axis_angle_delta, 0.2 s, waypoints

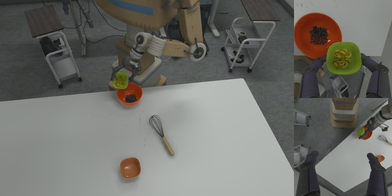R 346 2 429, 0 0 -100, 0 100 0, 126, tips 0 -74 146, 0 74 147. L 304 156 123, 54 -22 -81, 72 -38 58, 76, tips 0 49 146, 0 -44 147. Camera 780 688 914, -47 -36 -80, -61 79 0

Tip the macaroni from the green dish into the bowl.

right position: 0.0 0.0 0.0
left position: -0.1 0.6 -0.3; rotation: -1.00 0.02 -0.05 5.7; gripper: 6.1; thumb: 0.0 -1.2 -0.1; index: 0.0 1.9 -0.2
